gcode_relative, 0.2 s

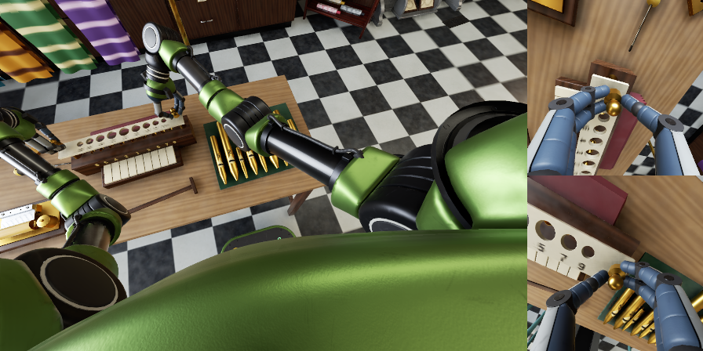R 642 165 156, 0 4 -100, 61 -79 -3, 15, tips 0 -17 145, 12 16 146, -12 15 146. L 621 563 157, 5 1 -100, 96 27 5, 15, tips 0 16 144, 12 -16 146, -12 -16 146. Base. Head -16 68. Camera 90 -13 751, 35 -10 -93, -28 -96 0

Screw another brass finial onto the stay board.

T1 G91 G1 X-4.3 Y-3.9 Z4.2 A0.0 B0.0 C0.0 S0.2
T2 G91 G1 X0.8 Y-6.0 Z4.0 A0.0 B0.0 C0.0 S0.1
